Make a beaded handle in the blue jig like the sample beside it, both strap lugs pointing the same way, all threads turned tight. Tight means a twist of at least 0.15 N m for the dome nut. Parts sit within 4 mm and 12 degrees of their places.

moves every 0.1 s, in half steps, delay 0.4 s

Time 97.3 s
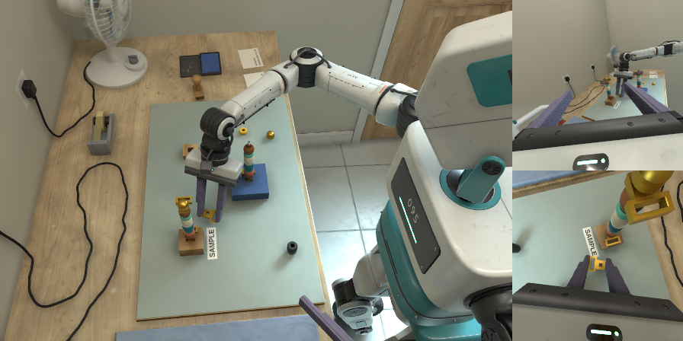C553 R475738397491594467403500526038e536680472 L510681308435507576576506564128e608728244

R514446532500464500500e496474499
R515450529500464500500
R514454525502464500500
R515458521502464500500
R517460519500462500500
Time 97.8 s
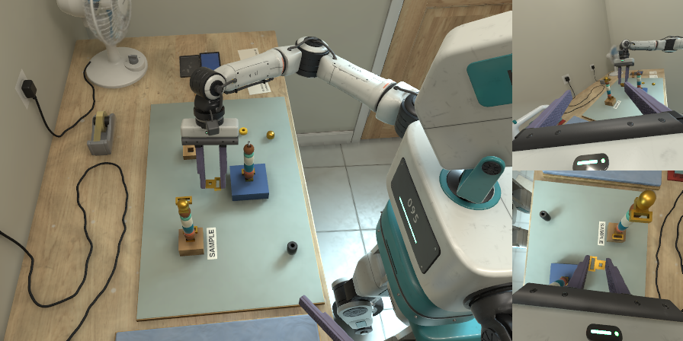C553 R478721408503594465400499490038e537674473 L510681308435507576576506564128e608728244

R519462518500462500500
R518466516500464500500e494474491
R518470514502464500500e501462494
R520474514502464500500e500460492
R519476512500464500500e500462492
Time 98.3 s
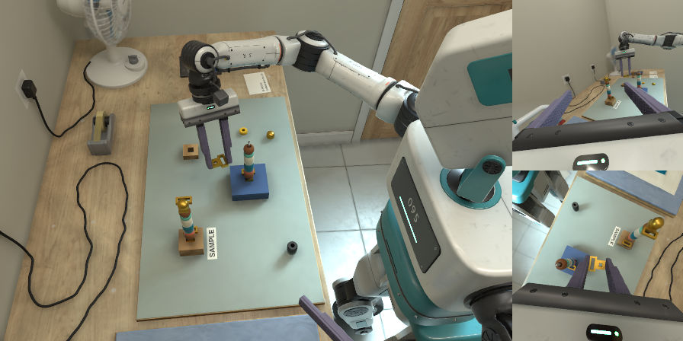C553 R483709415514594469410499456038e535669470 L510681308435507576576506564128e608728244

R519478512500464500500e503462493
R521482511500464500500e501468494
R521486511500464500500e503468493
R519488512500462500500e504466493
R519490512500464500500e507466494
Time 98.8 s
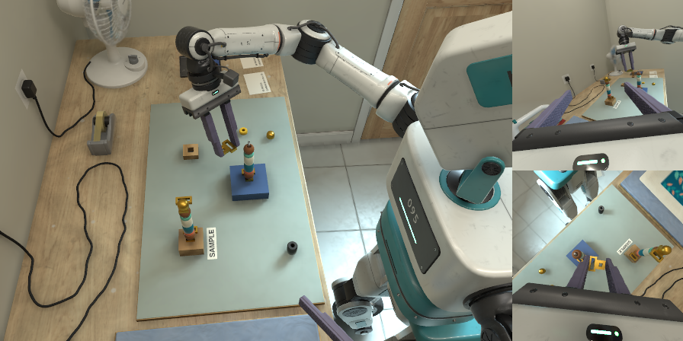C553 R488701419524594476431499428038e535659468 L510681308435507576576506564128e608728244

R519494512500464500500e507468494
R519496512502464500500e507472494
R519498512502464500500e509472496
R518502514500464500500e512472497
R518504514500464500500e510480500
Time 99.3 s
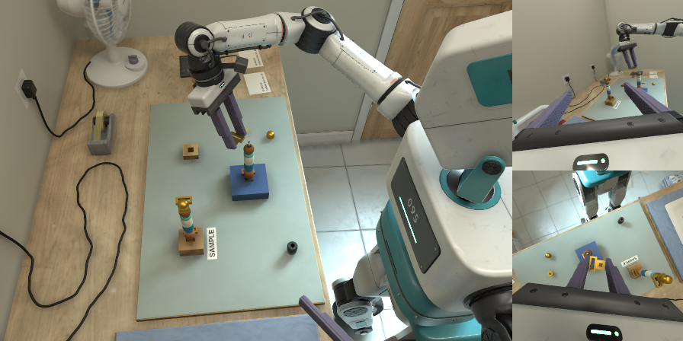C553 R494697422531594486460499408038e537650467 L510681308435507576576506564128e608728244

R516506517500464500500e507492503
R514508515500468500500
R511506512500476498500
R506504509500484500500
R503504505500490500500
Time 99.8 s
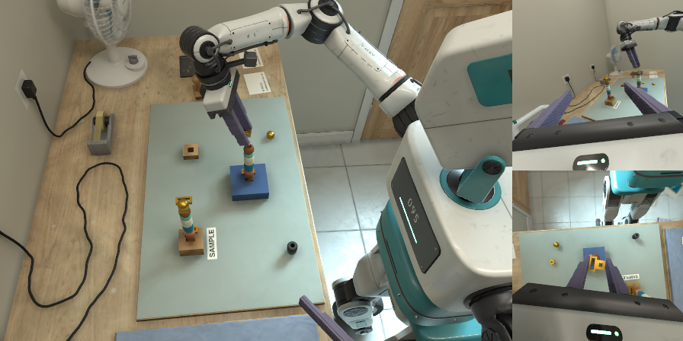C553 R499698426534594498494500400038e539644467 L510681308435507576576506564128e608728244

R502502501500494500500
hold
hold
hold
hold
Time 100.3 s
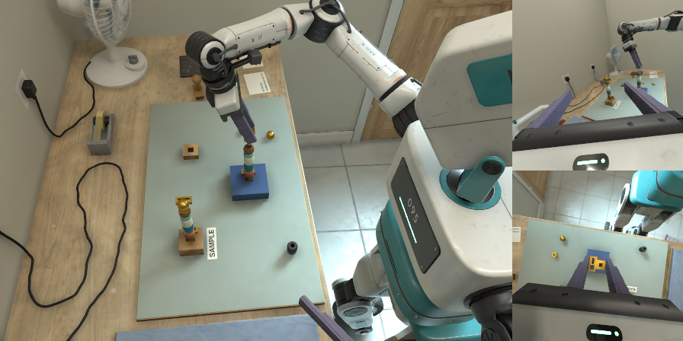C553 R501699428534594504513500401038e540645468 L510681308435507576576506564128e608728244

hold
R500502500
R500506500
R500510502500502500500
R500512502
R500512500
R500510500
R500510500
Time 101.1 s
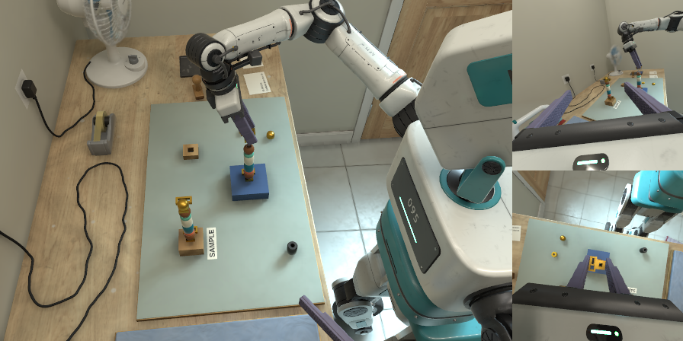C553 R501701428534594504512500401038e540646468 L510681308435507576576506564128e608728244

R500510500
R500510500
R500510500
R500512500
R500512500
